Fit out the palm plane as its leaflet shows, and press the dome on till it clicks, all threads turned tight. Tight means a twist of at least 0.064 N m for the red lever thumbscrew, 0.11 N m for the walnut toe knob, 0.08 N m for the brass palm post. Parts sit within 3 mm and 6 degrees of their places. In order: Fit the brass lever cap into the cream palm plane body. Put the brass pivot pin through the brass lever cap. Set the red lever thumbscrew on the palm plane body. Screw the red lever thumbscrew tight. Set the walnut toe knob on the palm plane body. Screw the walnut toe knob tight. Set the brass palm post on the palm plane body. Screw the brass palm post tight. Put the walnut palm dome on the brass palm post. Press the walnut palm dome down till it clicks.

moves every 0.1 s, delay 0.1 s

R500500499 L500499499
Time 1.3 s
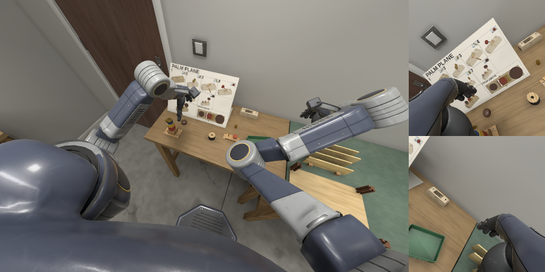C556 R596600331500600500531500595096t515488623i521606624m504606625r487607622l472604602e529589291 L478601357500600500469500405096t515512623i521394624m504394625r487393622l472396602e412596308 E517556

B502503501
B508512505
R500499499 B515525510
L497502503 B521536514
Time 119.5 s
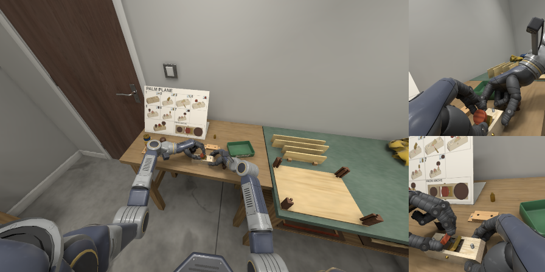C543 R509647363429569515520499598032t516525624i524572625m506572625r490543556l478541551e542630253 L495638366570570488437553444021t516471624i524436625m506435625r490459557l478459552e440623284 E506543

L501499499481481503500t500502500i500498500m500498500
L500500499473473505500
L500499499471470505500
L501499499471470504500
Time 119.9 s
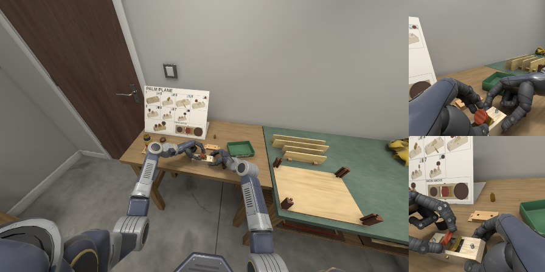C543 R509647363429569515520499598032t516525624i524572625m506572625r490543556l478541551e542630253 L495638366570571488460525412024t516473624i524434625m506433625r490459558l478459552e441627275 E506543

L501499499471470504500r500500501
L501499499477477504500t499498500m500501500r500501508l501502507
Lt500494499i500502500m500503499r500500507l501502506
L501500499504505499500t500489497i499504499m500505498r500499502l501500502
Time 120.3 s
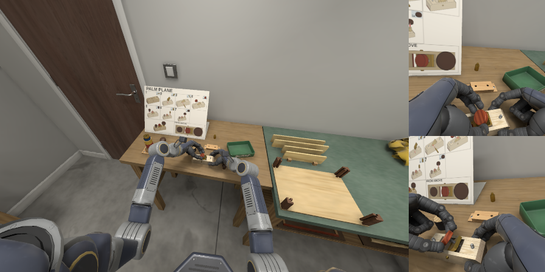C543 R509647363429569515520499598032t516525624i524572625m506572625r490543556l478541551e542630253 L495638366570570488490494401022t515472624i524434625m506434625r490460564l479461558e443628274 E506543

L500500499518519497500t501488497i499505499m500505498r500500497l501499497
L499500500527527496500r500500497l501499497
L500499500530529495500i500506499m500505499r500500497l500499498
L500499500530530495500r500500497l500500498
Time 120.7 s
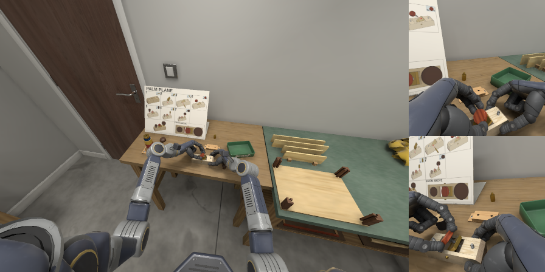C543 R509647363429569515520499598032t516525624i524572625m506572625r490543556l478541551e542630253 L495638366570571487456528415019t516469624i523435625m506435624r490459561l479460555e441627276 E506543

L500500500530530495500t499489497r500500497l500500498
L500499499523523496500r500499497l500499498
L500498499511511498500
hold
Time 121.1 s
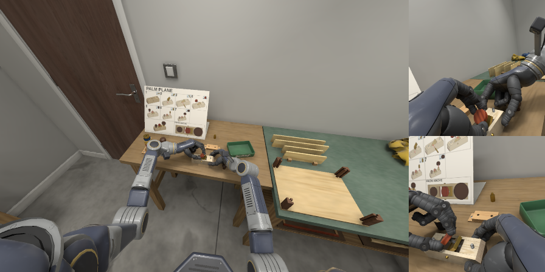C543 R509647363429569515520499598032t516525624i524572625m506572625r490543556l478541551e542630253 L495638366570570487436554446019t516469624i524436625m506436625r490459557l478459552e439623285 E506543

L501499499501500500500r499499499l500499499
hold
L500499499
Lt499494499i499503499m500502499
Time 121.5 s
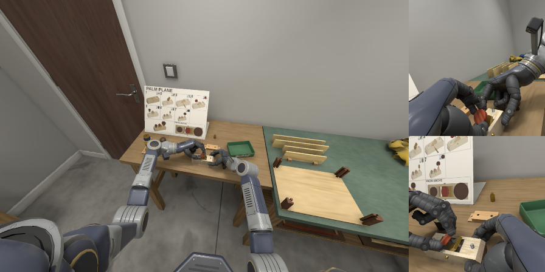C543 R509647363429569515520499598032t516525624i524572625m506572625r490543556l478541551e542630253 L495638366570570488436554446019t516469624i524436625m506436625r490458556l478458551e440623285 E506543

Lt501500500i500501500m500501500r501500500
Lt500501500i500498500m500498500
L501499499499500500500t500502500i500498500m500498500
L501500499492493501500i500498500m500498500
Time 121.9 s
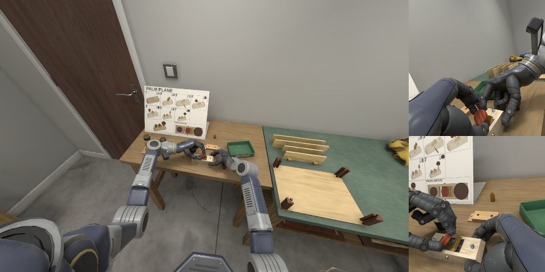C543 R509647363429569515520499598032t516525624i524572625m506572625r490543556l478541551e542630253 L495638366570570487436554446022t516472624i524434625m506434625r491458556l478458551e439623285 E506543

L500500499481480503500
L500500498473472505500l500501501
L501499498471470505500
L501499499470470505500t499501500r500502503l500500502
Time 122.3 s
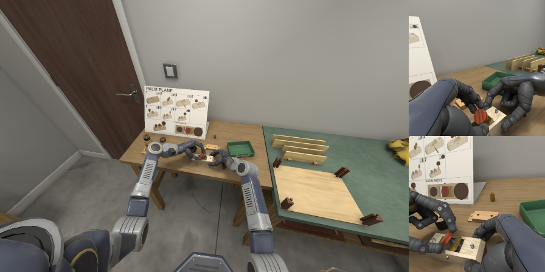C543 R509647363429569515520499598032t516525624i524572625m506572625r490543556l478541551e542630253 L495638366570571488460524412024t516472624i524433625m506433625r491458557l478459552e441627275 E506543

L501499500470470505500r499502506l501502505
L500499500470469505500r499500505l500501504
L501499499470469505500r500500503
L500499500477476504500t500496500i500505500m500505500r500500505l500501504
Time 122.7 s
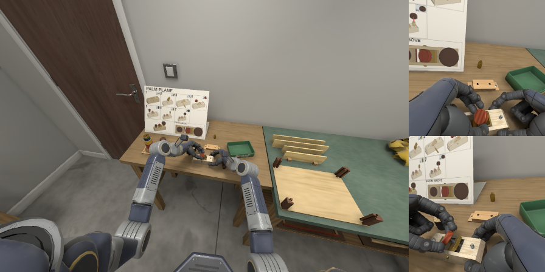C543 R509647363429569515520499598032t516525624i524572625m506572625r490543556l478541551e542630253 L495638366570570488505478402025t515473624i524433625m506433625r490459562l478460556e443627276 E506543

L500500500489489502500
Lt500498500i500505500m500505500
L501500499500500500500t500497499i499502499m500501499
Lt501488497i499505498m500504498r500500498l501500498
Lt501481494i498508497m499507496r500500497
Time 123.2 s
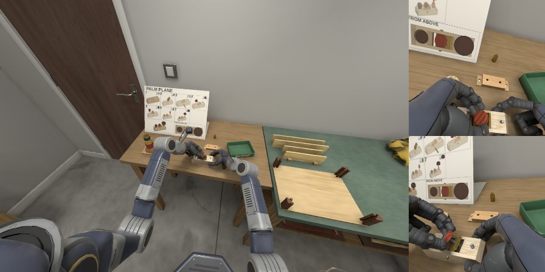C543 R509647363429569515520499598032t516525624i524572625m506572625r490543556l478541551e542630253 L495638366570570488515470406021t515472624i524437625m506436625r490460566l478461560e444627278 E506543

L500500499507507499500t502479493i499509497m499509496l501499497
L500500499519520497500r500500497l501499497
L500500499528528496500t501481494i499510497m500508497r500500497
L500500499531530495500r500500497l500500498
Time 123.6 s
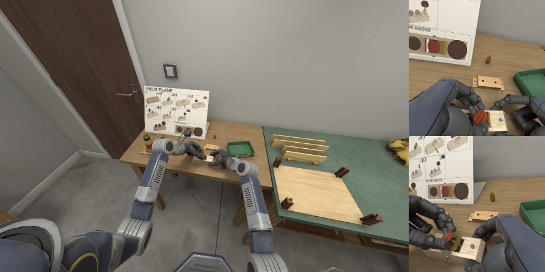C543 R509647363429569515520499598032t516525624i524572625m506572625r490543556l478541551e542630253 L495638366570571487495487401017t518470624i524437625m505437624r490460562l479460556e442628274 E506543

L500499500531531495500t498482494r500500497l500500498
L500499500531531495500
L499499500525524495500t495482494r500499497l500499498
L499499500513511497500
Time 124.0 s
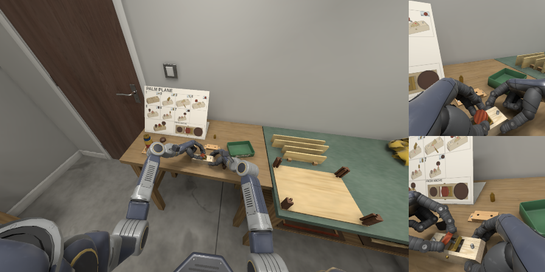C543 R509647363429569515520499598032t516525624i524572625m506572625r490543556l478541551e542630253 L495638366570570488451535421016t520469624i525437625m505439624r490460559l479460553e440626278 E506543

hold
Lt493482494m501505498r500499498l500499498
hold
Lt494473490i497515495m500509497r499499499
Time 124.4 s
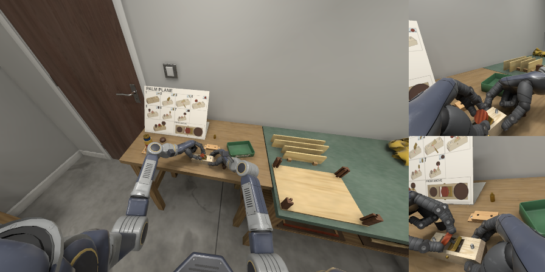C543 R509647363429569515520499598032t516525624i524572625m506572625r490543556l478541551e542630253 L495638366570570489449538423017t520469624i525437625m506439624r490458556l478458551e440626278 E506543

Lt494470487i497517494m500511495r499498499
Lt494470487m500512495
hold
Rt500517495i499491498m500493498 Lt496484495i498509497m500506497r500501500
Rt500501500i500500501m500499500 L501499499501501500500t500501500i499500500m499500500
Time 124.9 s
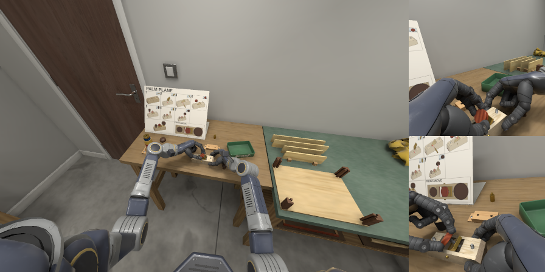C543 R509647363429569515520499598032t516525624i524572625m506572625r490543556l478541551e542630253 L495638366570570489450538422016t520469624i525437625m506439625r490457556l478458551e440626278 E506543

Rt500499500i500502500m500501500 Lt500502500i500498500m500499500
Rt500498500i500503500m500503500 L501499499500501500500t499502500i500497500m500497500
Rt500497500i500503500m500503500 Lt499502500m500497500
Rt499490500i500507500m500508500r500499502l500499502 Li500498500
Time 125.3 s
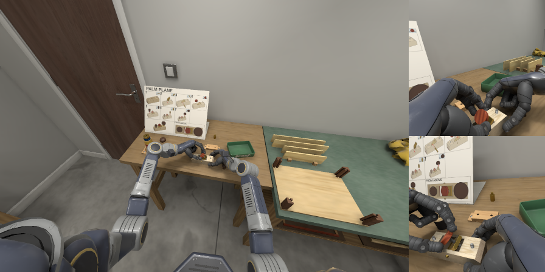C543 R509648363429569515519499598038t516522624i524576626m507576625r490543556l478541551e542630253 L495638366570570488449538423022t520472624i524434626m506436625r490458556l478458551e440626278 E506543

R501498499t499489500i500507500m500509500r500499504l500499504 L499498498m500499500
R504496498t499492500i500504499m500504500l500499503 L497496499t500500499
R509491497500500499500r500499506l501498503 L495494500500500501500
R514487496l501498503 L493490499500499502500t500499500
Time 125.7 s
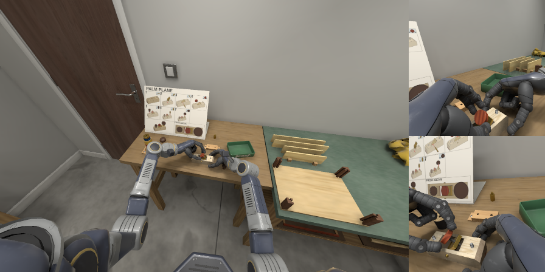C543 R510647363429569514519499598054t515512624i524581625m507582625r490542560l478540555e542630253 L494637366570570488449538423024t520473624i524433626m505435625r490458556l478458551e440626279 E506543

R522484496r500499505l501499503 L499489497499497505500t498501501m500499500r500502503l500501504
R532482496500500499500r500500502e499498507 L511491493499493511500t496501501m501498500r500501506l500501503
R542482496500499498500r500500502l501500502 L526495489498489518500i499500500r500501505l501502506
R550483495499499497500 L538499485497486523500t497501500l500501503
